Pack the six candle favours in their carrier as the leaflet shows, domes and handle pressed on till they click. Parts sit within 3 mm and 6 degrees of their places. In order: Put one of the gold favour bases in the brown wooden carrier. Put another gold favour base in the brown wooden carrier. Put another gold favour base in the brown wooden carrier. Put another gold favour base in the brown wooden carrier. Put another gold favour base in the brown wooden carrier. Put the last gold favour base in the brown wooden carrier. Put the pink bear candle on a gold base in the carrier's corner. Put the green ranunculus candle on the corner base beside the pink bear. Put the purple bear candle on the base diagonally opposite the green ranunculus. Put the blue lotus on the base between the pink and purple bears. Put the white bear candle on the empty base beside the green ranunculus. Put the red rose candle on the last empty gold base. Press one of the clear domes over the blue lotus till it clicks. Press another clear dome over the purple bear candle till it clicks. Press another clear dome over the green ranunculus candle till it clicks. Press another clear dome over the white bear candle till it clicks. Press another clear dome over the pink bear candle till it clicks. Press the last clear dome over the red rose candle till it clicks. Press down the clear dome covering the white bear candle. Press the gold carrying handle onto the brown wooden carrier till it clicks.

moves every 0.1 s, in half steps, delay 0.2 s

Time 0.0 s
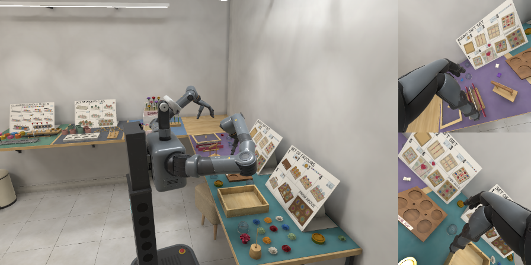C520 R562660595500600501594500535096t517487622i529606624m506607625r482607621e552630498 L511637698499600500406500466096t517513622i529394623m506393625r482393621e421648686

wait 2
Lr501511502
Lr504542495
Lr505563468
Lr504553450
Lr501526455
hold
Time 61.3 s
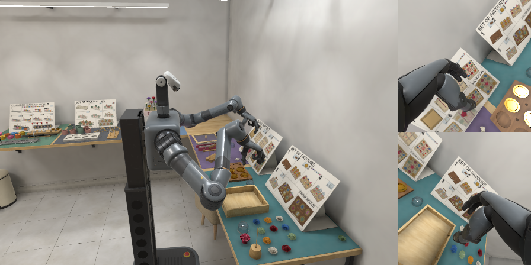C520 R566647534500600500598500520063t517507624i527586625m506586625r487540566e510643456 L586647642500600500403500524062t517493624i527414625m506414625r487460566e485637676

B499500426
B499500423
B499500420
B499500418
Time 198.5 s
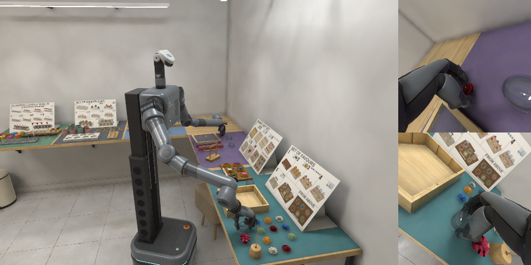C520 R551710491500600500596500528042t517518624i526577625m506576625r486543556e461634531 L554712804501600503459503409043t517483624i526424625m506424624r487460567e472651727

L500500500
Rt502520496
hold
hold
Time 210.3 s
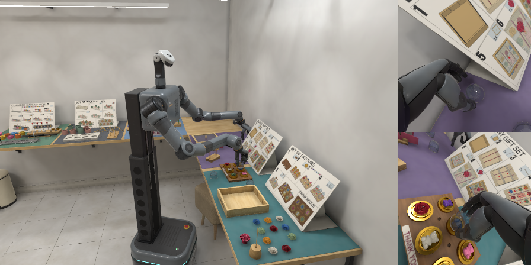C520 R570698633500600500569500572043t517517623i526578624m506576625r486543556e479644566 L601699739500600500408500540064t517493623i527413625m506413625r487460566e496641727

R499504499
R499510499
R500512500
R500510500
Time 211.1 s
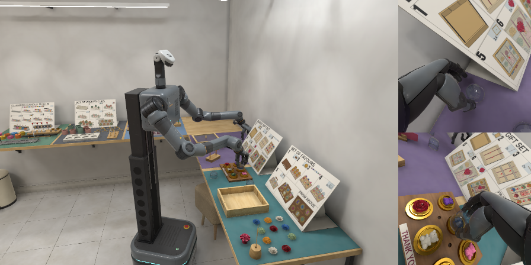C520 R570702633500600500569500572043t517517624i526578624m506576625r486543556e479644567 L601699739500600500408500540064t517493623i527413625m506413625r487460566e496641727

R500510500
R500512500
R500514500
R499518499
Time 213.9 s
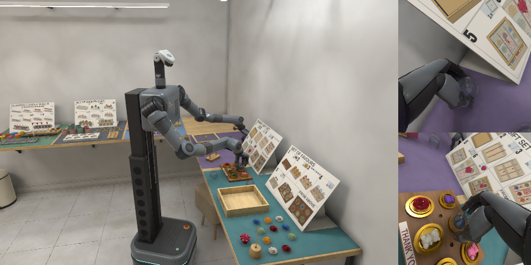C520 R570704633501600500569499572059t517509624i527584625m506584625r487540566e479645568 L602711740500600500408500540042t517481623i526421625m506424624r487460564e501640723

R499472499e509488484 L480472507t503473493i499517497m500515496
R492460497500506500500 L459458515t503475494i499515498m500513497r500500497
R478458493501512501500t500497500i500503500m500503500 L438448518t503478495i499512498m500511497
R457468488500522500500 L423440515t502481496i499511499m500509498r500499497
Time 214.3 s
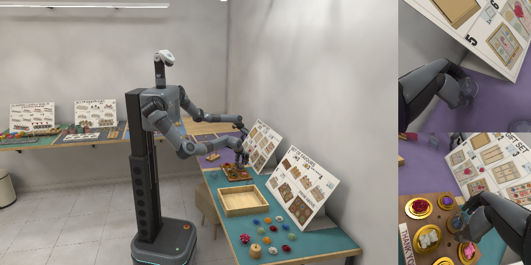C520 R570700633500600499570500572059t517509624i527584625m506584625r487540567e480643566 L599707740500600500408500540041t516481623i526423624m506425624r487460561e497641725

R439480479500530500500i500502500 L416436511501502501500t502484497i499509499m500508498
R431490476500532500500t500499500 L413438502t501485498m500507499r500499498
R432494475500534500500 L414440491t501486498i499509499r500499498
R432500475499534501500 L413444478r500499499
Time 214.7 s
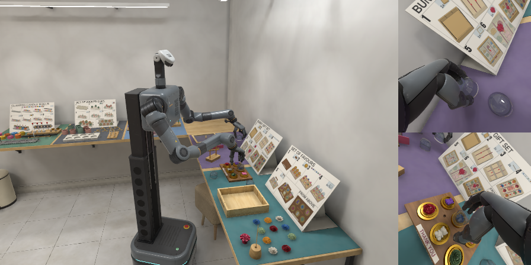C520 R560693629500600500582500558064t517507624i527587625m506587625r487541567e472648561 L582694743500600501408500540042t517482623i526422625m506425624r487459558e478646732

R431502476499534501500 L414448470t502484497m500507498r500499499
R429502475500534500500 L417452458
R429504475500534500500 L421456447
R431506476499534501500 L424462436t502483497
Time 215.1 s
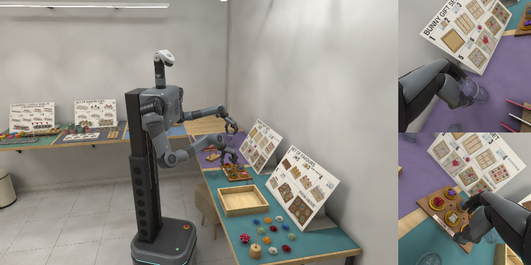C520 R545693623500600500594500535064t517506624i527587625m506587625r487541567e455655559 L563682738500600501408500540043t516483624i526423625m506425625r486458556e458647735

R431508476499532501500 L430468428t502482497i499510499m500508498
R436512476499532501500 L440476417t502481496i499510498e444506470
R445514480499528501500 L447484411e454508466
R457516485499522501500 L456490405501500501500
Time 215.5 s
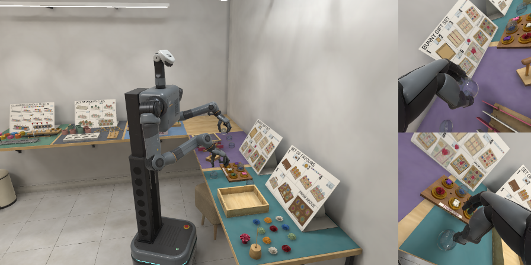C520 R530694617500600500600500510064t517506624i527587625m506587625r487541567e438659559 L547674723500600500408500540042t517483624i526422625m506425625r486457556e441647732

R471518491500516500500 L465496403
R486512496500510500500 L478502410
R496504498 L488508420e496516466
L493514420t502480496i499511498m500509497e503536425
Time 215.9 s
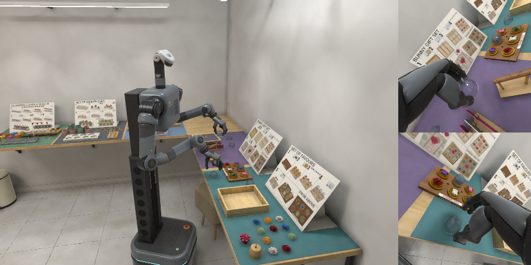C520 R522697614500600500600500494064t517506624i527587625m506587625r487541567e426659561 L538672703500600501408500540042t517482623i526422625m506425625r486457556e433649725

L501520411e510536421
L511524401e524522460
L523530402i499511499e537518481
L534536408e545520473
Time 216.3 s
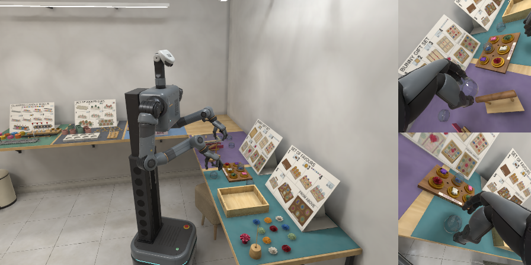C520 R522698614500600500600500493064t517506624i527587625m506587625r487541567e426659562 L538675684500600500408500540042t517482623i526423624m506425624r486457556e433655712

L545542415t502479496e559516488
L553546421e567514494
L561548430t501480496e568514480
L566548439497500500500e569512476
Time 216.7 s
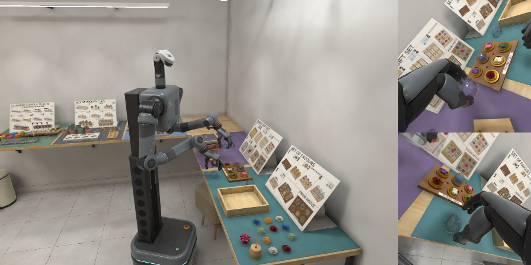C520 R522698614500600500600500494064t517506624i527587625m506587625r487541567e426659562 L546683664500600501408500540042t517482623i526423625m506425624r486457556e443659708

L568548450t501481496i499510498e575504494
L564544464e568500495
L552534475e549498486
L536524484
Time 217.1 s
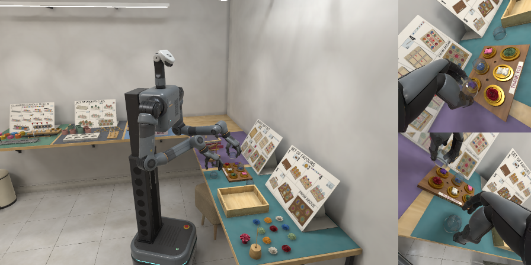C520 R522698614500600500600500494064t517506624i527587625m506587625r487541567e426659562 L560694651499600500409499540042t516482623i526423625m506425624r486457556e460661705

L519512494t503479496i499511499
hold
Lt503477495i499512498m500510497
hold
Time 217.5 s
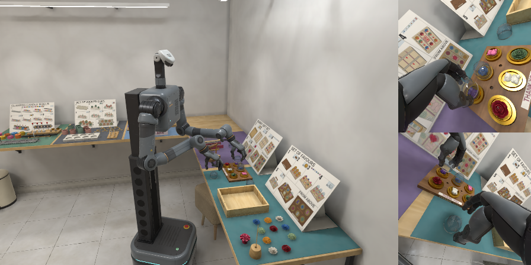C520 R522698614500600500600501494064t517506624i527587625m506587625r487541567e426659562 L567698648499600500409499540043t516483623i526422625m506425624r486457556e468661702

hold
hold
L497502500i499513498m500511497
R500500500 L494506502
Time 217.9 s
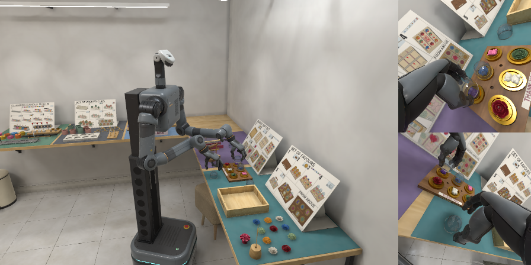C520 R522698614499600500600501494064t517506624i527587625m506587625r487541567e426659562 L567698649500600500408500540043t517483623i526422625m506425624r486457556e467661702

L494508502
L497510503
L499512501
L499512501
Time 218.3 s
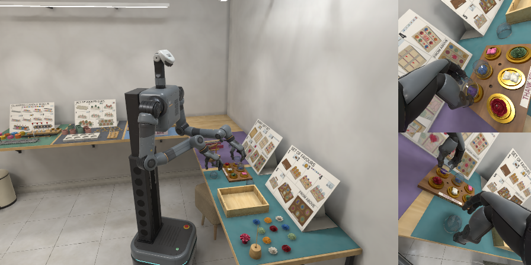C520 R522698614499600500600501494064t517506624i527587625m506587625r487541567e426659562 L566699649500600500408500540043t517483623i526422625m506425624r486457556e466661703

L499510499
L499510499
L500512500
L500512500
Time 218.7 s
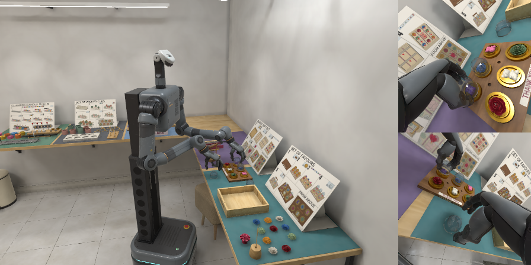C520 R522698614499600500600501494064t517506624i527587625m506587625r487541567e426659562 L566702649500600500409500540043t517483623i526422625m506425624r486457556e466661703

L500510500
L500510500
L500512500
L499514501
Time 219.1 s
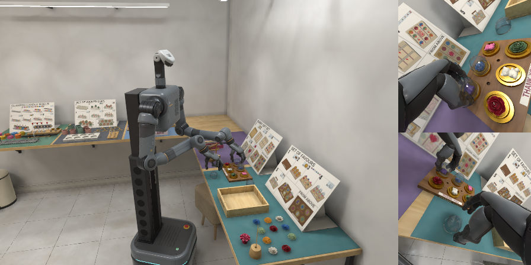C520 R522698614499600500600501494064t517506624i527587625m506587625r487541567e426659562 L566704649500600500408500540043t517483623i526422625m506425624r486457556e466661702

L499518501
L499522501
L499524501
L503502500500500500500t502475494
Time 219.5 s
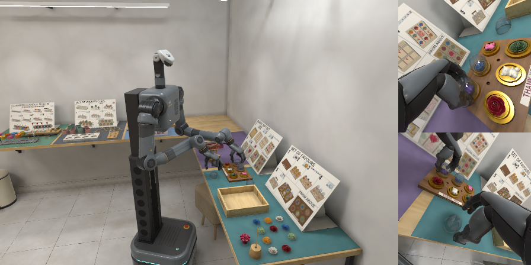C520 R522697614500600500600500494064t517506624i527587625m506587625r487541567e426659562 L566705649501600499409501540043t517483623i526422625m506425624r486457556e466661702

L500500500501500501500t502474494i499514498m500512497
hold
hold
hold
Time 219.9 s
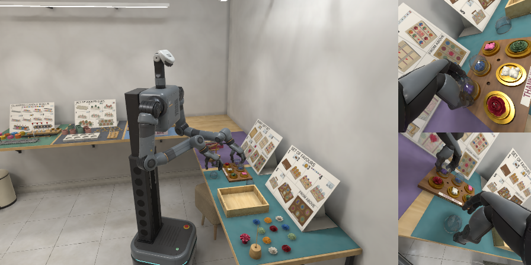C520 R522698614499600500600501494064t517506624i527587625m506587625r487541567e426659562 L566705649501600500409501540043t516483623i526422625m506425624r486457556e466661702

hold
L499502501
L497500503t503476495i499513498m500512497
hold
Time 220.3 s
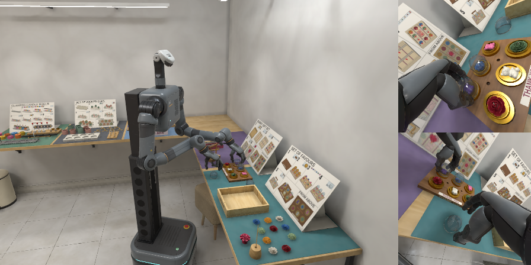C520 R522698614500600500600500494064t517506624i527587625m506587625r487541567e426659562 L566705649501600500409501540043t516483623i526422625m506425624r486457556e466661702

Lt502483497i499510499m500509498
Lt500494500i500503500m500503500
Lt500501500i500499500m500499500
Lt500501500i500499500m500499500
Lt500501500i500498500m500498500
Lt500502500i500498500m500498500
Lt500506500i501495500m500494500r500501502
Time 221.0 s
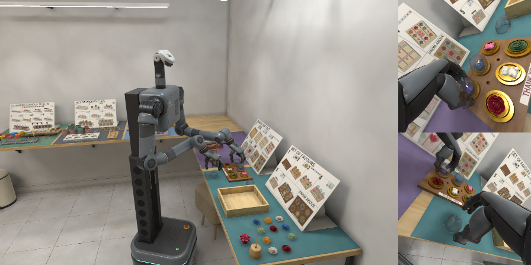C520 R522698614500600500600500494064t517506624i527587625m506587625r487541567e426659562 L566705649500600500408500540048t516486624i527420625m506423625r486457556e465661703

Li501494500m500493500r500501505
Li500497500m500495500r500503506
Lt500501500r500502506
Li500501500r500501505
Li500501500r500500504
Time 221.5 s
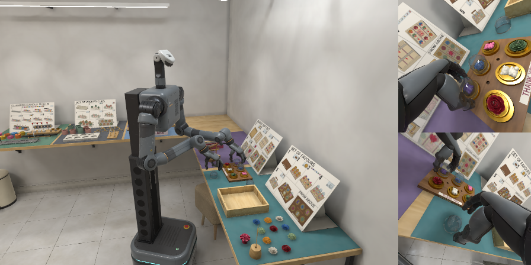C520 R522698614499600500600501494064t517506624i527587625m506587625r487541567e426659562 L566705649500600500409500540059t516491624i527415625m506416625r487460561e465661703

hold
hold
R501508501
R505516503
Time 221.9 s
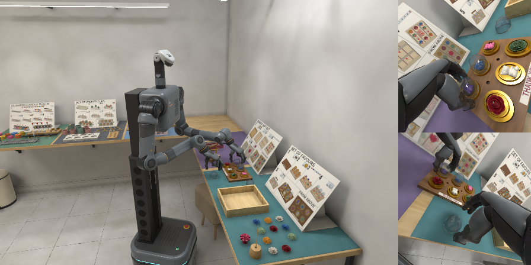C520 R522698614499600500600501494064t517506624i527587625m506587625r487541567e426659562 L566705649500600500409500540058t516491624i527416625m506416625r487460566e465661703

R507524505
R505530503
R501536501
R500538500t500503500i500497500m500497500
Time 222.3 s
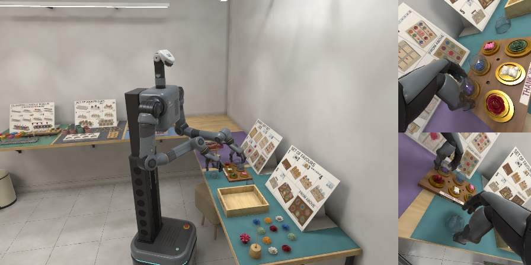C520 R523702615499600500600501494064t517506624i527587625m506587625r487540567e426659562 L566705649500600500409500540058t516491624i527416625m506416625r487460566e465661703

R500532500t500509500i499491500m500492500
R500522500t500512500i499488500m500488500
R500512500t500501500i500497500m500496500
Rt500508499i500497499m500497499r500500499
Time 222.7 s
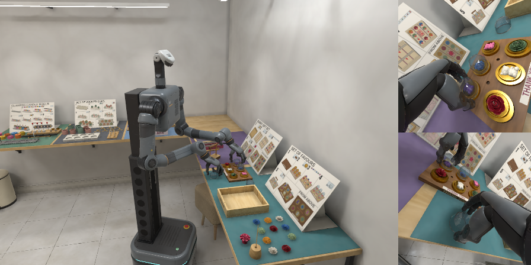C520 R523709615499600500600501494054t517511624i527581625m506582625r487541567e426660563 L566705649500600500409500540058t516491624i527416625m506416625r487460566e465661703

Rt501519497i499492499m500494498r500500497
Rt502532492i499484497m500486496
Rt503530492i499483497m500486496r500500497
Rt503530492i498481497m500484496r500500497
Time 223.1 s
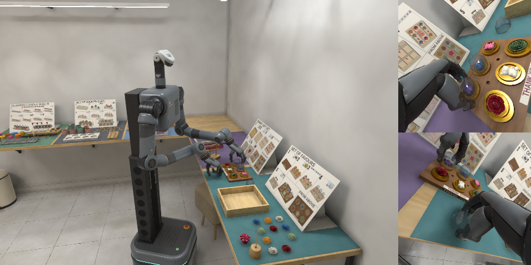C520 R523710615499600500600501494044t516517623i526578624m506577624r487541565e426660563 L566705649500600500409500540058t516491624i527416625m506416625r487460566e465661703

R500498500m500484496 L500498500
R500488500499504499500m500485496r500500497 L500486500501500501500
R504476499499510499500t504526494i499485497m500488497r500500497 L500470503500500503500
R516468499500518500500t503522495i499488498m500490498 L502458517499502501500
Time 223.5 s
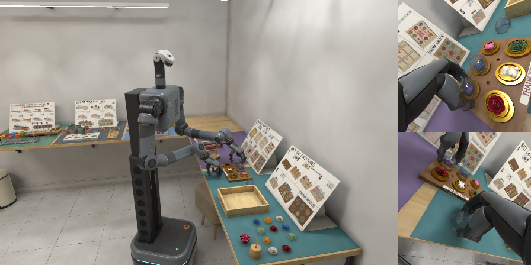C520 R523710615500600500600500493041t516518623i526576625m506575624r487541561e426660563 L566705649500600500408500540058t516491624i527416625m506416625r487460566e465661703

R531464499500524500500t503519496i499490498m500492498r500501497 L502456538500506500500t500503500i500497500m500497500
R546468497500530500500t503516497i499491498m500493498e539508535 L503468570500512500500
R553474496500534500500t502514498i499492499e557504525 L503482596500516500500i500498500
R556480493499534499500i499491499m500494499r500501499e573498510 L502490608500518500500
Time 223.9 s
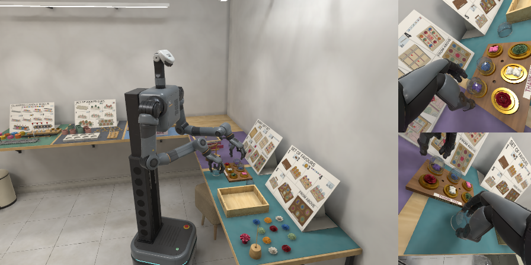C520 R528703614500600500598500478042t516518623i526577625m506576624r487541558e428661568 L566696655500600500410500543061t516492624i527414625m506415625r487460566e466660706

R557484492499534499500t502518497i499489499m500493498e581492500 L502494608499518501500
R559486491500534500500t502521496i499488498m500492498e585486499 L502496605499518501500
R559488491500532500500m500491498r500501500e584482501 L502496605500518500500
R557492492499532499500e576480504 L502498608500518500500
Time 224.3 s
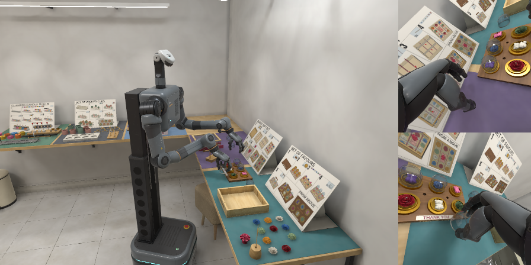C520 R540699613500600500589500454043t517517623i526577625m506576624r486542557e443661571 L566694678500600500417500555064t516493624i527413625m506413625r487460566e464655721

R550496493499528499500e567480510 L501500606500518500500
R540500494500522500500e552482510 L501500606500516500500
R529502496500516500500e535486509 L501502606499516501500
R514500495500510500500e518492505 L501502606499518501500
